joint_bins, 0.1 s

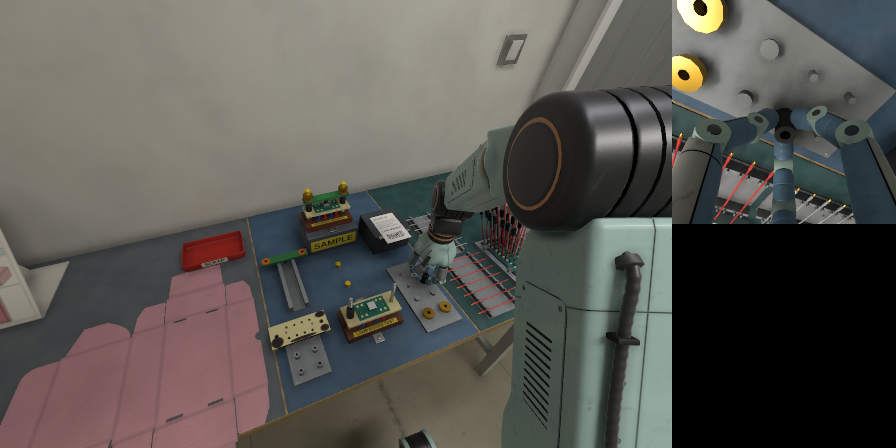R joints 25 18 109 7 43 -31, 396 -192 33, 1 0 -100, 100 2 1, 14, tips 0 -14 147, 13 8 147, -14 8 147. Torso joints 153. Base. Camera 61 181 611, 70 -26 -66, -34 -94 0

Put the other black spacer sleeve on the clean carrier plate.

128 128 128 128 128 128 0 128 130 127 126 127 126 129 128 126 128 128 128 128
